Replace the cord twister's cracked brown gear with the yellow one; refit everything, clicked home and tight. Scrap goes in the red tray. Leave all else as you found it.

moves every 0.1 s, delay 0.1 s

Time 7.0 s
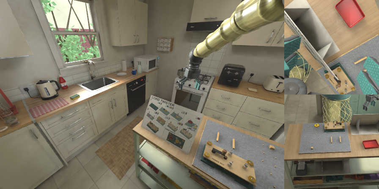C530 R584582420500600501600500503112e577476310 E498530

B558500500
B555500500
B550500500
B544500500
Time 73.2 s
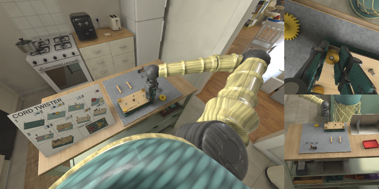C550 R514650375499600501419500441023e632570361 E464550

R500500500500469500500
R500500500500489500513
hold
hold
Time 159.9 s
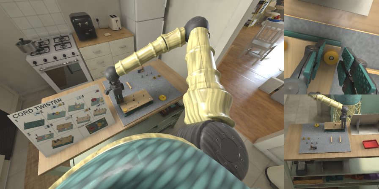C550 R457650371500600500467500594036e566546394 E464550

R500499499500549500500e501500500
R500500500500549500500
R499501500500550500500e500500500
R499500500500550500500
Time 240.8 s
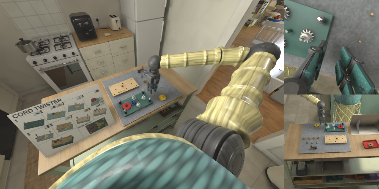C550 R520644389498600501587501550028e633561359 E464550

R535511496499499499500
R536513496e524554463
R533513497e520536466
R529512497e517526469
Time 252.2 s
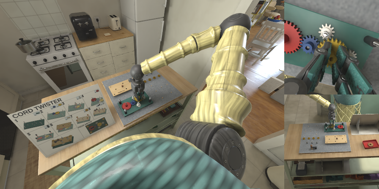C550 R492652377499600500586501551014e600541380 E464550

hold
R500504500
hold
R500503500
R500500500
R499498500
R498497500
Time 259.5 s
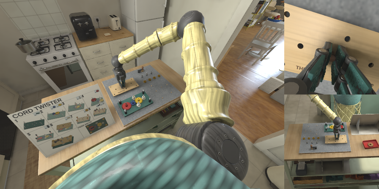C550 R456659417499600500587501549011e558541394 E464550

hold
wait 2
R500490500
R500480500
R500473499e507489496
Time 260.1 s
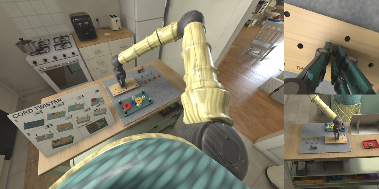C550 R456658417499600500587501549011e558540394 E464550

R500471497e509491496
R503471492
R509474484
R517482473
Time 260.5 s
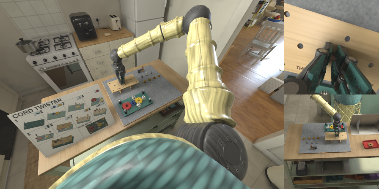C550 R456646415499600500587501549011e563535392 E464550

R522490463e527493492
R525496459e528498492
R526499458e527499492
R526500458e527500492
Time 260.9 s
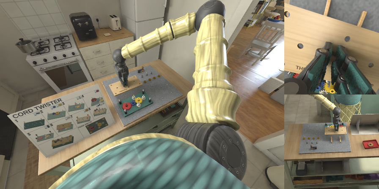C550 R465640401498600501587501549011e574531388 E464550

R525499457e526501492
R526500457e525501491
R525500459e523502491
R520499468e519503493
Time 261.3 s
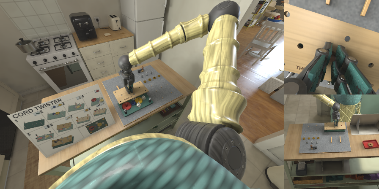C550 R477641382499600501587501549011e586531384 E464550

R514500477e512501495
R506500488e505501498
hold
hold
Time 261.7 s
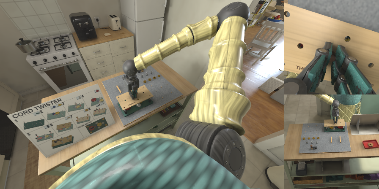C550 R483641372499600500587501549011e592532381 E464550

hold
R501504500
R501509500
R500510500
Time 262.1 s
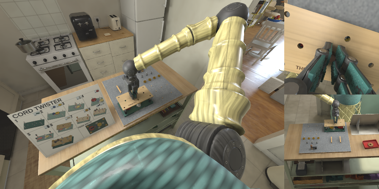C550 R483641372499600500587501549011e592532381 E464550

R500508500
R500507499
R499506499
R499504499
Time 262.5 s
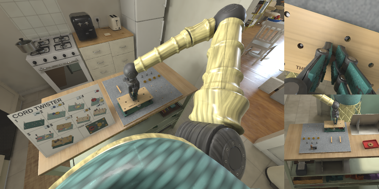C550 R483646372499600500587501549011e591534382 E464550

hold
hold
hold
R500503500
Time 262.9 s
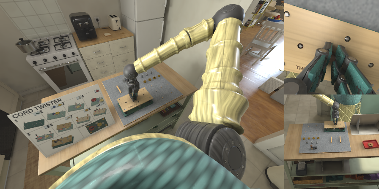C550 R483647371499600500587501549011e590534383 E464550

R500507500
R500508500
R500507500e498505502
R500504499e499503501
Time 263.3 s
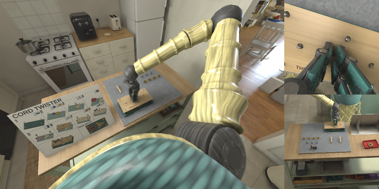C550 R483649372499600500587501549011e589534383 E464550

Re499501500
hold
hold
R499500499500499500521
hold
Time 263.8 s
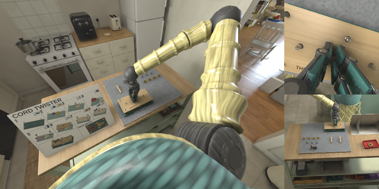C550 R483650372499600500587501549011e589535384 E464550

R500500500
R500500500
hold
hold
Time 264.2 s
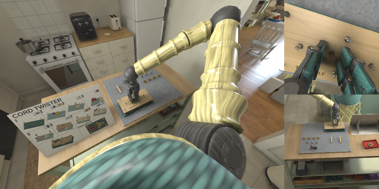C550 R483650372499600500587501550032e589535384 E464550

R500489499
R501480502501499500500
R504478512501491500500e516498493
R508481525500482500510e521504492
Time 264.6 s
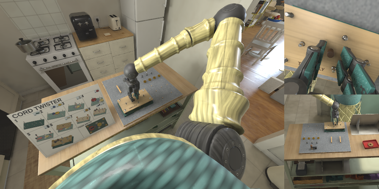C550 R484645373499600501585501552032e591533382 E464550

R512489538499474500500e522508492
R516497546500468499500e521510493
R517502548500466500500e516514495
R516504548500466500500e512512497
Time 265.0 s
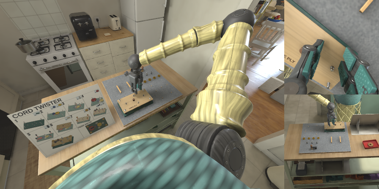C550 R490641390499600500557501582042e600537379 E464550

R516507548501466500500e510510498
R516509547501466500500e506511500
R516513547501466500500e502511502
R515516546501467500500e499509503
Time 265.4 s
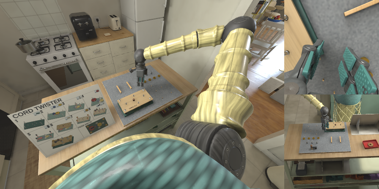C550 R498645411499600499508501600042e605542378 E464550

R515518545501468500500e497510504
R514518543502469500500e496511505
R512515535502475500500
R509511525501482500500
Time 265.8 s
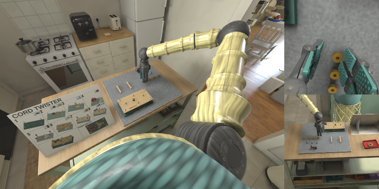C550 R504652430499600499462500592042e604547379 E464550

R504505512501490500500
hold
R499499499
hold
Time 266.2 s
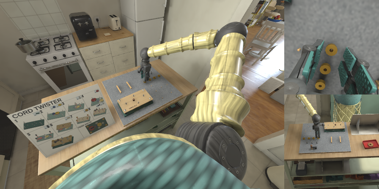C550 R506654435499600500450499587042e603548381 E464550

R499502499
R499510499
R499518499
R500519499
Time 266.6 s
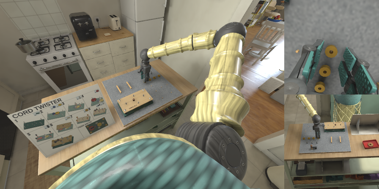C550 R506657435499600500451499587042e602548381 E464550

R500516499
R500508500
hold
hold
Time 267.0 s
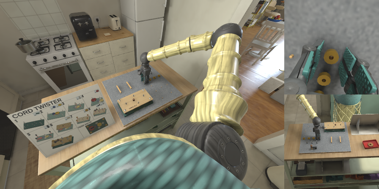C550 R506663435499600500451499587042e600550382 E464550

R499499499500500500460
R499499499500500500460
R500499499500500500460
hold
hold
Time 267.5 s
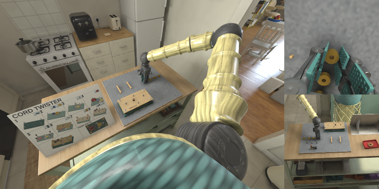C550 R506663435499600500451499587023e600550382 E464550

hold
hold
hold
R499489499
R498478497500498500500e508496495
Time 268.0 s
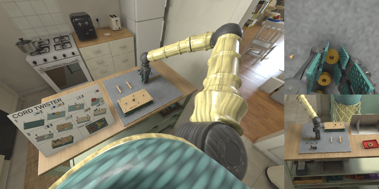C550 R506663435499600500451499587023e600550382 E464550

R495472488500490500500e510496494
R490472476500480499500e509494494
R485475465500471499500
R481478457500464500500
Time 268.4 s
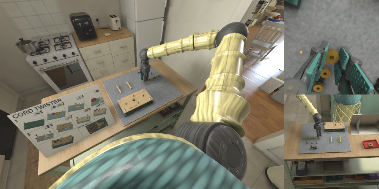C550 R504653430499600501438499578023e604548380 E464550

R480481454500461500500
R480483452499459500500e499494499
R480488452499459500500e496496501
R479493451499458500500e492494503
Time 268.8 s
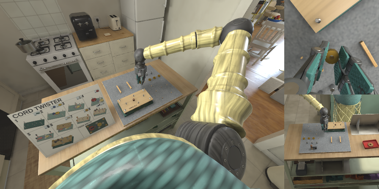C550 R496644411499600501405499531023e605544379 E464550

R478496450499457500500e485493506
R478497449499457500500e482491507
R479498449499457500500e479491508
R479499450499457500500e475491509
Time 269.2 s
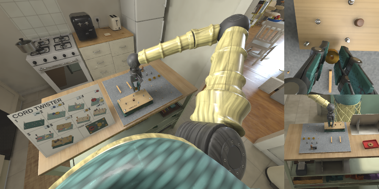C550 R486642389499600501406500467023e599541381 E464550

R478499450499457500500e471490510
R478499450499457500500e467489510
R478499450499458500500e464489510
R480499452499460500500e463489509
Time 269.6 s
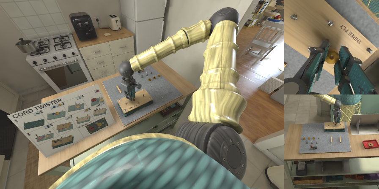C550 R477641367500600501446500416023e586536385 E464550

R483499460499466501500e466491506
R487499471499475501500e476495505
R493499485499487500500
R498500495
